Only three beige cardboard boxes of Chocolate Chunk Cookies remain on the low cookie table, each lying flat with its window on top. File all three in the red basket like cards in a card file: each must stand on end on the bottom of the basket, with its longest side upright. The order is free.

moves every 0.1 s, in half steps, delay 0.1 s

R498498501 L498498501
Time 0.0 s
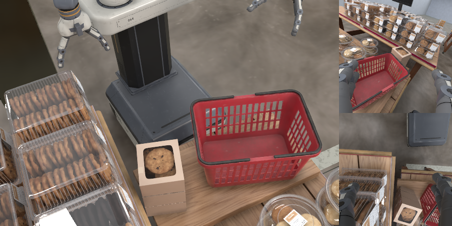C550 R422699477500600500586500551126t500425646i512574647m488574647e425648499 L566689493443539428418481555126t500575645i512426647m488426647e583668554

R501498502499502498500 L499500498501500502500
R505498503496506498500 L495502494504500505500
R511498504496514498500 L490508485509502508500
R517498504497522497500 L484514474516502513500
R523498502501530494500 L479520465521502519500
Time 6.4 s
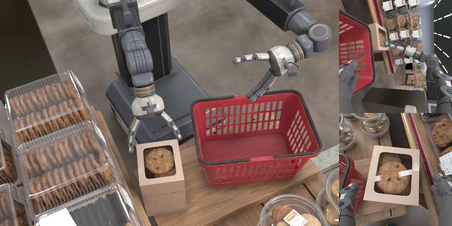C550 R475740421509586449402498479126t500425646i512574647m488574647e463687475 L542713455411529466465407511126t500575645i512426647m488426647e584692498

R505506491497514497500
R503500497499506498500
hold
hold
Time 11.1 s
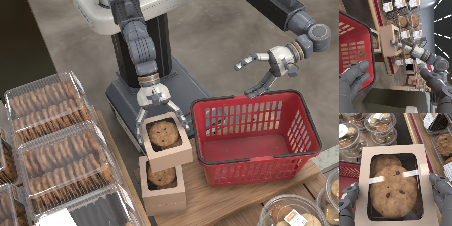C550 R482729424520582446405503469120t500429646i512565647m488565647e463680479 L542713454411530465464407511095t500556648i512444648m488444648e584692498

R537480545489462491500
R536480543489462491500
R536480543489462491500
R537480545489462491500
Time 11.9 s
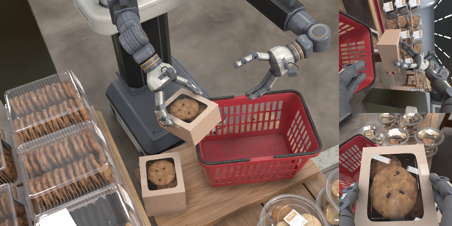C550 R499722442558569456436505423119t500429647i512565647m488565647e457681492 L542713454411530465464407511108t500563646i512438646m488438646e584693498

R536480543488462492500
R536480543491462492500
R533482540492466491500
R528484534494470492500t500521505i500481503m500482503
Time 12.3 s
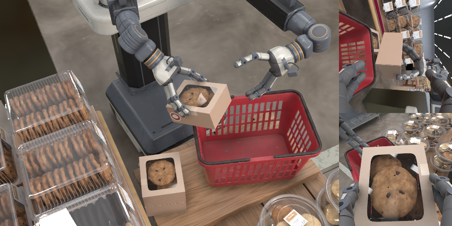C550 R505719449570564467456502410119t500429647i512565647m488565647e456681493 L542713454411530465464407511108t500563646i512438646m488438646e584693498

R521488525493478495500
R513490515496486498500
R505494509499494498500
hold
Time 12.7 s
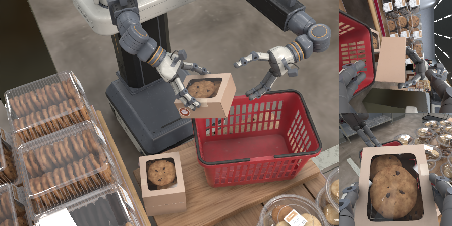C550 R510717453575560474468499405120t500429646i512565647m488565647e457681493 L542713454411530465464407511108t500563646i512438646m488438646e584693498

hold
hold
L493500501t500495500i500505500m500505500
L487502497
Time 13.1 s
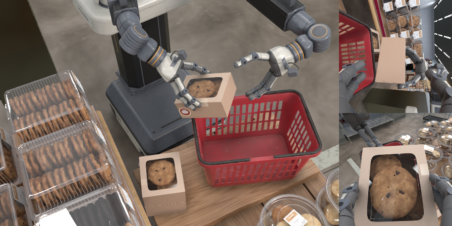C550 R510717453576560475468500405120t500429646i512565647m488565647e457681493 L542714454411530465464407511106t500562646i512439646m488439646e584693498

L476508494500502503500i500505500m500505500
R500494503499500498500 L467512488501502504500t500498500i500504500m500504500
L456518485499502506500t500498500
L451520481499502506500t500499500i500501500m500501500
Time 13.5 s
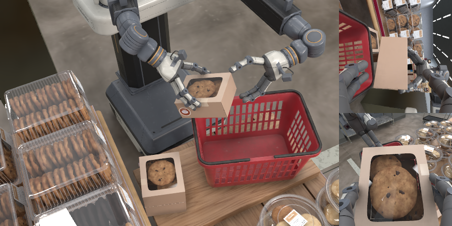C550 R510717453576560474468500405120t500429646i512565647m488565647e457681493 L536716452410528466467406512096t500558646i512444646m488444646e579696495

L451522481499502506500t500497501i500504501m500504501
L455520483501502504500t500498500i500504500m500504500
L466514487t500490500i500512500m500512500
L474508491500500503500t500490500i500512500m500512500
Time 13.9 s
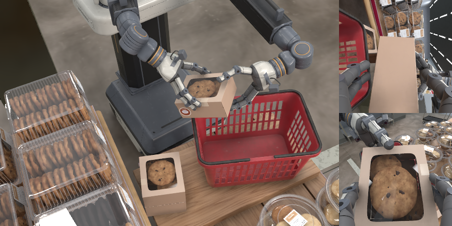C550 R510717453576560474468500405120t500429646i512565647m488565647e457681493 L528721448409525467470405512090t500555646i512448647m488448647e574701492

L486504496t500491500i500512500m500512500
L493500501t500494500i500512500m500512500
Lt500495500i500505500m500505500
Lt500494500i500505500m500500499
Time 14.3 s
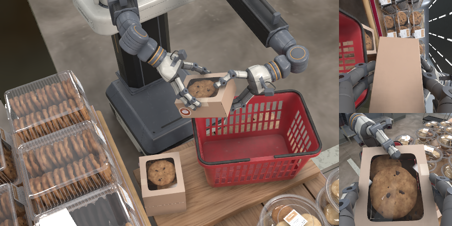C550 R510717453576560474468500405120t500429646i512565647m488565647e457681493 L525722447409524467471405512066t500545646i512462647m488462647e571703490

Lt500499500m500504500
Lt500492499i500510499m500511499
Lt500486498i500514498m500516498
Lm500514498
Lt500482497i500516497m500517497
hold
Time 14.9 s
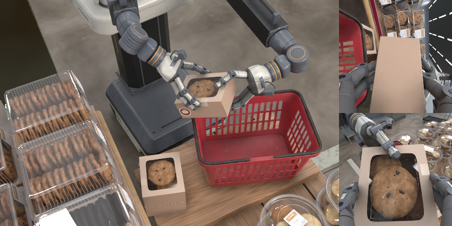C550 R510717453576560474469500405120t500428646i512566647m488566647e457681493 L525722447409524467471405512063t500543645i512464647m488463647e571703490

Li500516497
R498498501t500510503i500490502m500490502
R497496503t500499500i500500501m500500501
R497494503t500499500i500502500m500502500
Rt500499500i500502500m500503500
R497492503t500498500i500503500m500503500
R497492503t500494497i500510498m500510498
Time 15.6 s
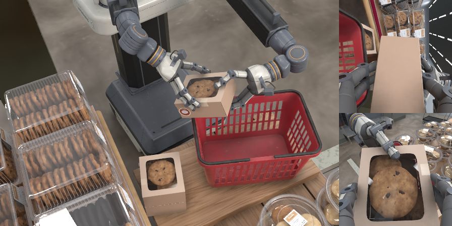C550 R509717453576560474468500405126t500424645i512569647m488570647e457681493 L525722447409524467471405512061t500543645i512465646m488465646e571703490

R494486505t500484489i500518491m500517492 L504496502500500497500
R488476507t500484488i500519489m500519489 L507494502499498496500
R480466507501502502500t500498498i500504498m500503498 L517490502499496490500
R473464505503506503500t500501501i500502499m500502499 L527490504497494481500
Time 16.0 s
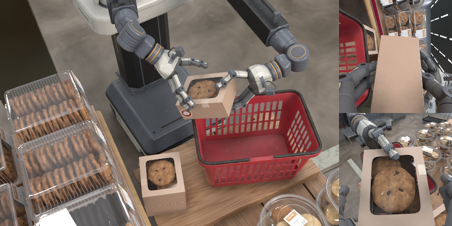C550 R507713454576560474468500405126t500410636i512587639m488587639e455678494 L527722447410528466467406512061t500543645i512465646m488465646e571701491

R469474497504514502500t500503502 L538488502497492474500
R465490490505522503500 L544486503496490467500
R467506483507528505500 L549484503496488464500
R468518477509534508500 L552482503495488463500
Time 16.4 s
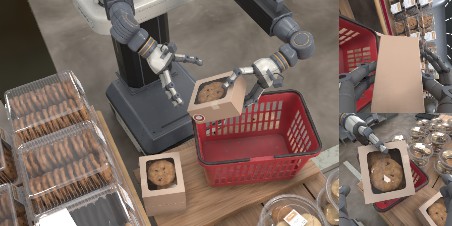C550 R501711452570563467456502410126t500413638i512586640m488586640e452675496 L535720447420545460447416511061t500543645i512465646m488465646e573690495

R470528473509536508500 L552484503495488463500
R468530472509538508500 L551486502498488463500
R467530470509538508500 L549486503498488463500
R468530472511538509500 L549486503495488463500
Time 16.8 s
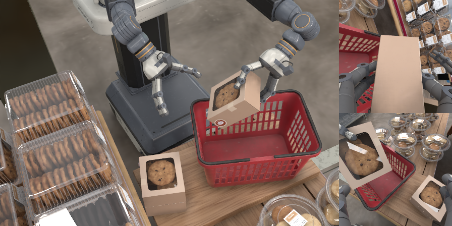C550 R495717446559568457437505423126t500413638i512586639m488586640e453676497 L545719447436561453428431509061t500543645i512465646m488465646e573682498

R470530470509536511500 L549486503495488463500
R470530470508536509500 L549486503495488463500
R470530470509538508500 L550486500495488463500
R470530470509538508500 L548488502496488461500
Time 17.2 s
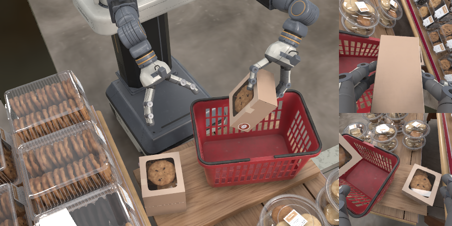C550 R489724440542575449419505441126t500413638i512586639m488586640e456679495 L556717447458573447412452504061t500543645i512465646m488465646e571674502

R469530469511538509500 L549488503496488461500
R469530469511536509500 L549488503495488463500
R470532470509536508500 L548492502496488464500
R473534471509536508500 L544498503496488464500
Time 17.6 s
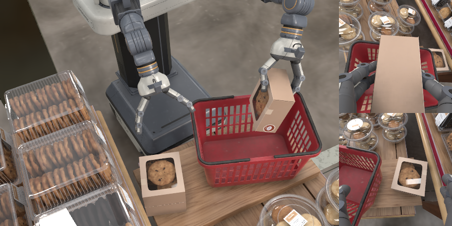C550 R481731432522581446406503467126t500413638i512586639m488586640e461682489 L568716446486580441402480497061t500543645i512465646m488465646e566669505

R474540469509534508500 L538512502496490470500
R478550471508528506500 L528534503496492477500
R485566473504518505500 L518562500498496486500
R491580474503510503500 L507586502499498493500
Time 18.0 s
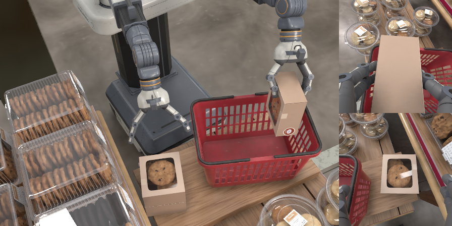C550 R477742426508585448401501486126t500413638i512586639m488586640e464689482 L575723446502580439400497492061t500543645i512465646m488465646e563675507

R498586476501506502500 L503600503
R500580479 L500606503
R501564486 L500606503
R501542492 L500606503
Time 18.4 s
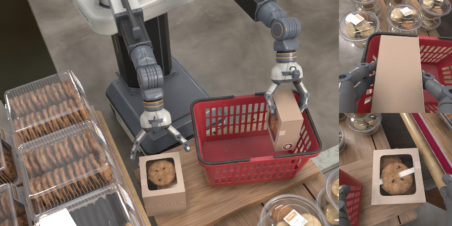C550 R477757422506585448401500489126t500413638i512586639m488586640e466699477 L575742446503579439400498492061t500543645i512465646m488465647e563689507

R500522497 L498602504
R500506500 L498594501
R498500501 L498578501
L498560501
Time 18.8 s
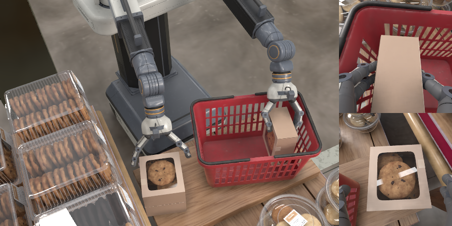C550 R477762421506585448401500489126t500413638i512586639m488586640e466705476 L575763446503579439400498492061t500543645i512465646m488465646e563707506

L500542503
L500528503
L500516503
L500508503
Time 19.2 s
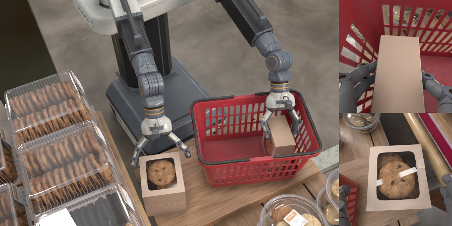C550 R477762421506585448401500489126t500413638i512586639m488586640e466705476 L575772446503579439400498492061t500543645i512465646m488465646e563716506

L500502503
hold
L500500503
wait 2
R500500500 Lt500491500i500507499m500507499
R501506494 L498498501t500499500i500500501m500500501
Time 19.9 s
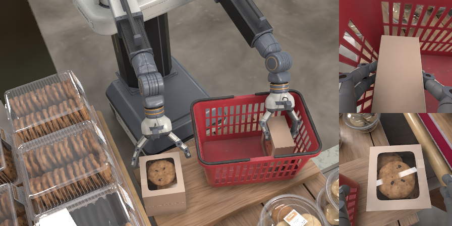C550 R477762421506585448401500489126t500413638i512586639m488586640e466705476 L575773446503579439400498492061t500544645i512466646m488466646e563717506

R501516489 Lt500501500i500498500m500498500
R501522486 Lt500502500i500497500m500497500
R502528483 L496498501t500503500i500497500m500497500
R502528480t500502502i500494503m500495503 Lt500505500i500490500m500491500
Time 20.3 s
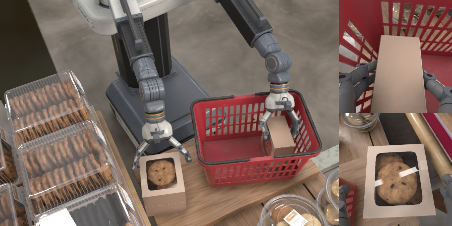C550 R477767418506585448401500489126t500413638i512586639m488586640e466709472 L575773446503579439400498492067t500547645i512462647m488462647e563717506

R502524483500498500500t500510507i500487507m500487507 L493496501i500492500
R499514490t500511507 Lt500501500
R499506496t500512505i500490504m500488504 L496496501t500497500
R497502500t500511502i500490502m500502499
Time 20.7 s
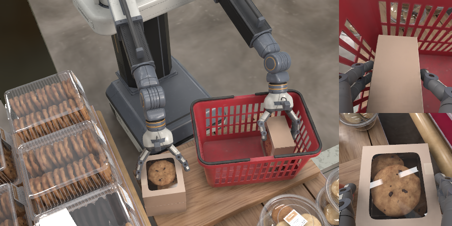C550 R477770415506585448401500488126t500422644i512575645m488577645e466712470 L574773446503579439400498492078t500550645i512455647m488455647e562717506

R497500500t500507501i500486501 L498498501
R496498501t500498500i500496502m500493503
R496498501t500507503i500490504m500483505 L498496501
Rt500518506i500484506m500477506
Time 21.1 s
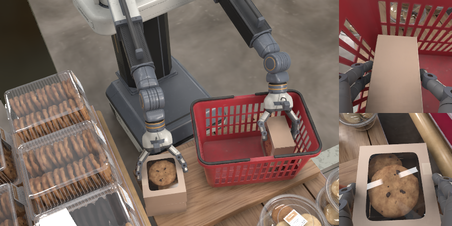C550 R477771415506585448401500488126t500424644i512571646m488574646e466712469 L573773446503579439400498492076t500547645i512455647m488454647e562717506

R498498501t500522506i500483504
R498498501t500527508i500480503m500480503
Rt500526507
hold
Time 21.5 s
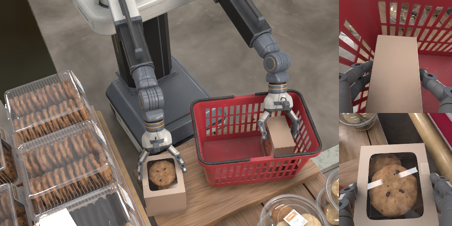C550 R476771415506585448401500488123t500427646i512567647m488567647e466712469 L573773446503579439400498492075t500547645i512455647m488454647e562717506

Rt500524506m500483502
hold
hold
R498494501 L500488503
R500486503 L499478506
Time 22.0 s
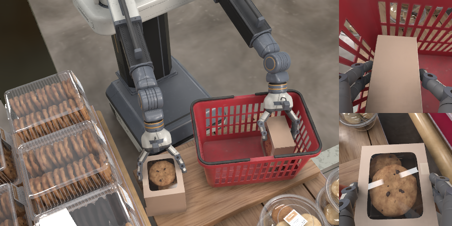C550 R476771415507585448401501488121t500427646i512566647m488566647e465712469 L573773446503579439400498492075t500547645i512455647m488454647e562717506

R504470507 L499458508
R507450512 L497440513
R510426518 L497420515
R509408524 L497408521
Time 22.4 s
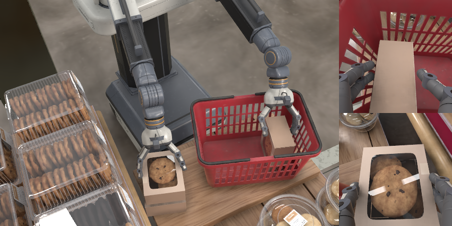C550 R477765416506585448401500488121t500428646i512566647m488566647e466706472 L573764448503579439400498492075t500547645i512455647m488454647e561708508

R508394525 L495402522500500503500
R505390525 L492406522501502507500t500504500i500495500m500496500
R504392523499498498500 L487418516502504514500t500512500i500487500m500487500
R504400523496494498500 L481432511502508522500t500515500i500484500m500484500
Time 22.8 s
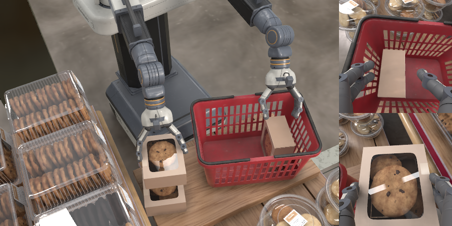C550 R478748420506585448401500488121t500428646i512566647m488566647e467693475 L572748451501580439400496492077t500548645i512454647m488454647e561696511

R508418525495488497500 L475448508503510529500t500512500
R513436528495482497500 L471458506504512536500
R523456533493474495500 L467464504505512537500
R528470537491466492500 L467466504504512539500
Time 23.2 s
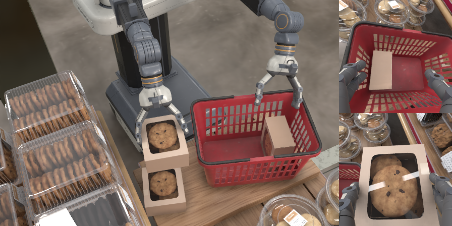C550 R480732425512584447402501480121t500428646i512566647m488566647e465681481 L567737453483580442403478498107t500563645i512439647m488439647e566687511

R531478537489464491500 L467464504504512539500
R531478537489462491500 L469464503504512539500
R534480537489462491500 L469466503504512539500
R534480537489462491500 L469468503504512539500
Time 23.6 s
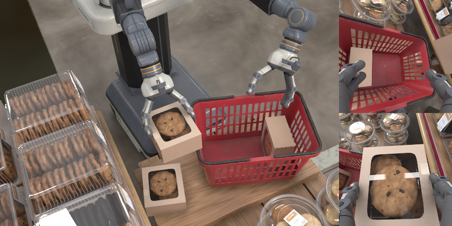C550 R487727432529579446410504457121t500428647i512566647m488566647e462680488 L560730453458574447412453504108t500563645i512438647m488438647e573684508

R532480538489464491500 L467468504504512539500
R531480537491464492500 L467466504505512537500
R531480537491462492500 L467466504505512537500
R534480537489462491500 L469466503504512539500
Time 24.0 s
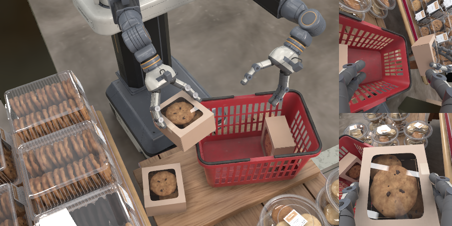C550 R495723440549573452426505433121t500428647i512566647m488567647e458680493 L552723454434559454430429509108t500563645i512438647m488438647e580686503

R534480537489462491500 L467468504504512539500
R534482537489462491500 L469468503504512539500
R531482537489462491500 L470472504504510533500
R531482537491464492500 L474474503503510529500
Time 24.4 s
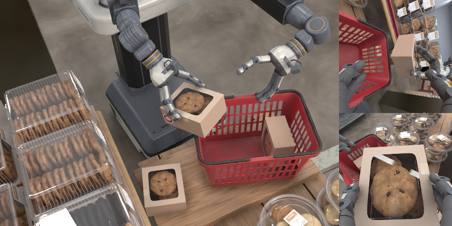C550 R501721446563567460444504418121t500428647i512566647m488567647e457680494 L546718454419543460449415511108t500563645i512438647m488438647e583689500

R528482531492468491500 L480480504502506522500
R526484528494472492500 L488486502502504514500
R517488520495478494500 L494492502501502507500
R510490515497486497500
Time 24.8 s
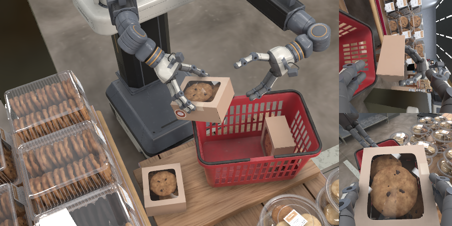C550 R508718453575561473466501406121t500428647i512566647m488567647e456681493 L542714454411530465464407511108t500563645i512438647m488438647e584692498

R504492507499494498500
hold
R500496503
hold
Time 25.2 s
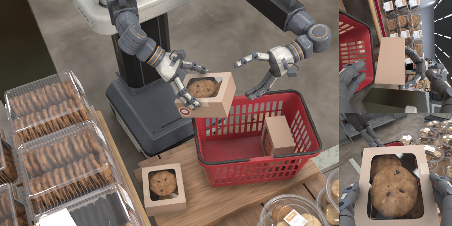C550 R509717454576560476470501405121t500428647i512566647m488567647e456681492 L542713454411530466465407511108t500563645i512438647m488438647e584693498

Rm500482503
R498496501499500498500 L496500501
L492504499500500503500
L483512496499500506500
L475518492501502507500
R498494504 L464522488502502509500t500493500i500504500m500505500
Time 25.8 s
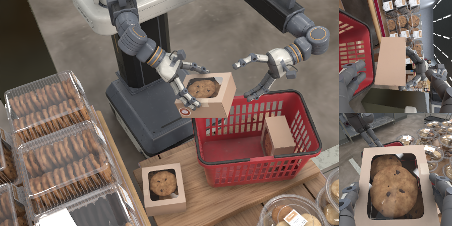C550 R509717454577560476470500405121t500428647i512566647m488566647e456681492 L541715454410528465466406511108t500563645i512438647m488438647e583695497

L456524485501502510500
L450522484i500504500m500505500
L450516484500500503500i500504500m500503500
L457510486t500492500i500511500m500511500
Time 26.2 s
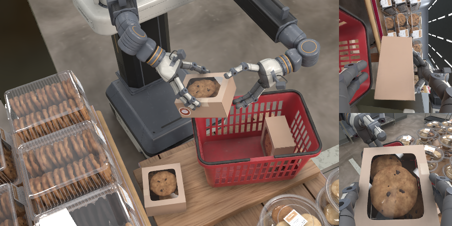C550 R509717454577560476470500405121t500428647i512566647m488566647e456681493 L531720450409523467472405511097t500557645i512442647m488443647e575702493

L468506490t500492500i500512500m500512500
L479502494t500492500i500511500m500512500
L489498499t500494500i500512500m500512500
Lt500495500i500512500m500512500
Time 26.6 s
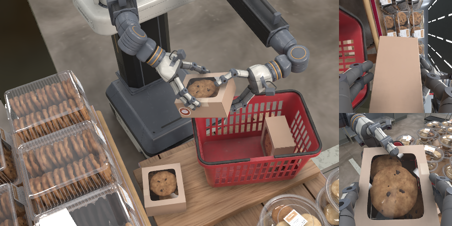C550 R509717454577560476470500405121t500428647i512566647m488566647e456681493 L525722448409523467472405511076t500549645i512455647m488456647e571704491

Lt500494500i500510500m500505500
Lt500492500i500505500m500499500
Lt500501500i500502500m500503500
Rt500522505m500481503 Lt500494500i500508499m500509499
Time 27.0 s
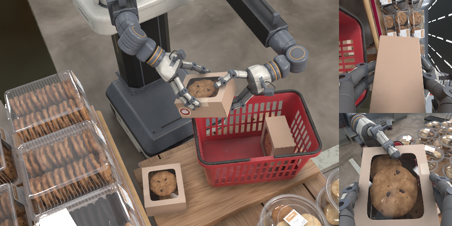C550 R509717454577560476470500405122t500428646i512567647m488567647e456681493 L525722448409523467472405511066t500545646i512462647m488461647e571703491

Lt500488499i500514498m500515498
Lt500484498i500514497m500515497
Lt500481497i500516497m500516497
hold
R500498503t500517504i500486502m500486503
R500496503t500506502i500495501m500495501
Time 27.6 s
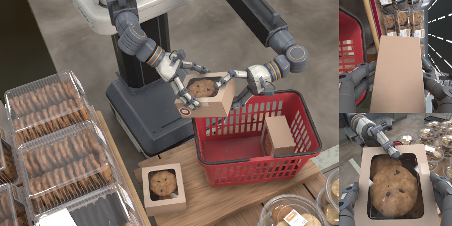C550 R509717454577560476470500405122t500428646i512567647m488567647e456681493 L525722448409523467472405511063t500544645i512464647m488464646e571703491

R500494503t500499500i500501500m500501500
R497492503t500498500i500502500m500502500
R497492503t500498500i500503501m500503501
R497492503t500498499i500503501m500503501
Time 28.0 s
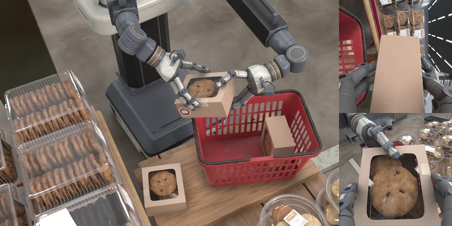C550 R509717454577559476470500405126t500424645i512570646m488570646e456681493 L525722448409523467472405511061t500543645i512465647m488464646e571703491

R495488504t500489493i500513495m500514495 L501494502
R490478506t500481487i500519489m500519489 L504492502500498497500
R482468507t500499499i500503498m500503498 L507492502499498493500
R473464505501506502500t500498498i500505497m500504497 L510490502498496486500
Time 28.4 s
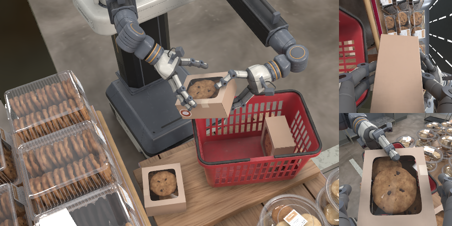C550 R508714454577559476470500405126t500411637i512584641m488584640e455679493 L526722448409525466470405510061t500542645i512465647m488464646e571703491

R467470498504512505500t500502501 L514490501498492478500
R465484490505522506500i500503498 L518486500497490471500
R466504481508528506500 L523486499496490464500
R467518476508534506500 L524484498495490463500
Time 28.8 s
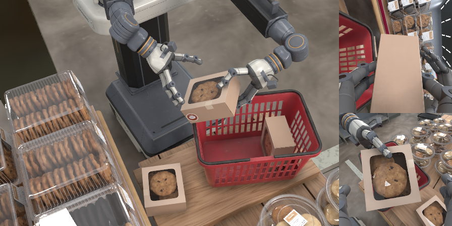C550 R501710452571563469458503410126t500413638i512585640m488585640e452674496 L530721447418542460451413510061t500542645i512465647m488464646e569693495

R468528472509536508500 L523484499495488463500
R470532470509538508500 L523484499496488464500
R470532470511538509500 L523486499498488463500
R469532469511540509500 L523486499496488461500
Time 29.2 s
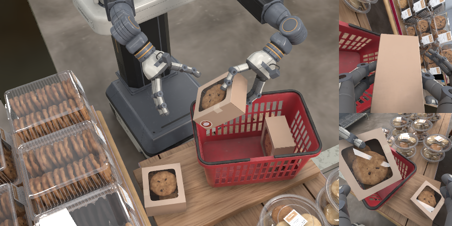C550 R495716446560568458439506421126t500413638i512586640m488586639e453676496 L534719446433558454432427509061t500542645i512465647m488464646e566684498

R469530469509540511500 L524486501496488461500
R469530469508538509500 L524486501496490461500
R470530470509538508500 L523486499496490464500
R470532470509538508500 L520486499496488464500
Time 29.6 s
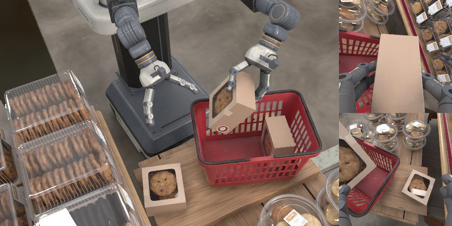C550 R488724439541576449418506444126t500413638i512586640m488586639e456679494 L540718445457573447413452504061t500542645i512465647m488464646e558674502

R469532469511540509500 L523486499495488463500
R469532469511538509500 L521486500496488461500
R469532469511538509500 L523490499496488461500
R472536469508536509500 L520494499496488464500
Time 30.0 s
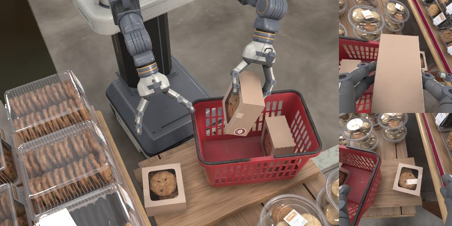C550 R481732432522582446406504467126t500413638i512586640m488586639e461682488 L546717445482580442403476497061t500542645i512465647m488464646e549670504

R474542469508534509500 L518502500496490467500
R480556473505526506500 L516522500498492473500
R486572477504518505500 L511544501499494480500
R493590482503510503500 L507572502498496488500
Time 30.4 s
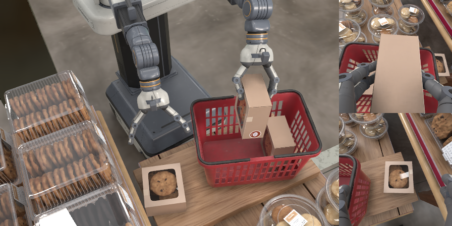C550 R477743426508585447401500486126t500413638i512586640m488586639e464690482 L550721444501580440400496492061t500542645i512465647m488465646e542673505

R499600483 L503592503
R501606486 L500604503499500498500
R501606486 L498606501
R501596489 L500608503
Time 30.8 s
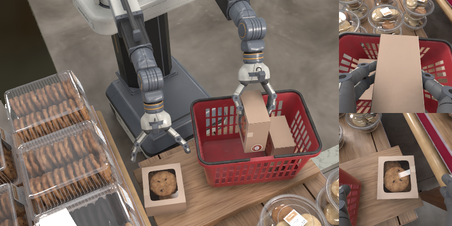C550 R477762423506585448401500488126t500413638i512586640m488586639e465702478 L550739444503580440400498491061t500542645i512465647m488465646e541686505

R501582489 L500606503
R501558494 L500598503
R500536497 L500588503
R500514500 L500570503
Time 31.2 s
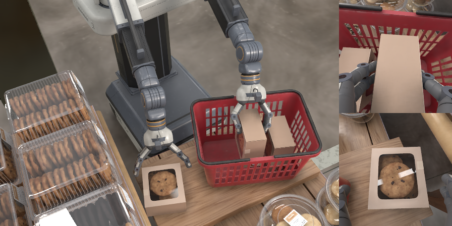C550 R477778421506585448401500488126t500413638i512586640m488586639e466717475 L550761444503580440400498491061t500542645i512465647m488465646e542704505

L500554503
L500534503
L500522503
L500510503
